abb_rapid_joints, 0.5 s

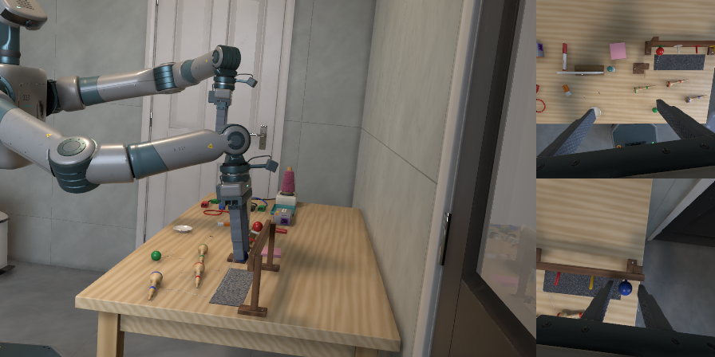R joints 69 35 -47 60 55 -98 22, 790 -428 901, 16 -3 -99, -17 -99 0, 51. L joints 104 7 -86 63 -80 101 -123, 697 2 1103, 0 0 -100, 0 -100 0, 128. Torso joints 672. Camera 785 -1568 1258, 4 99 -16, 100 -3 9
T_ROB_R: MoveAbsJ [69.5,35.4,-46.8,60.0,55.0,-97.7,22.5], vmax, fine, tool0;
T_ROB_R: g_MoveTo 51.1;
T_ROB_L: MoveAbsJ [103.9,7.5,-85.9,63.3,-80.3,101.4,-122.7], vmax, fine, tool0;
T_ROB_L: g_MoveTo 128.0;
Set_torso [672.3];

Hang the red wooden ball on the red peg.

T_ROB_R: MoveAbsJ [73.7,33.7,-47.7,62.6,56.3,-102.8,26.6], vmax, fine, tool0;
T_ROB_L: MoveAbsJ [103.9,7.5,-85.9,63.3,-80.4,101.3,-122.8], vmax, fine, tool0;
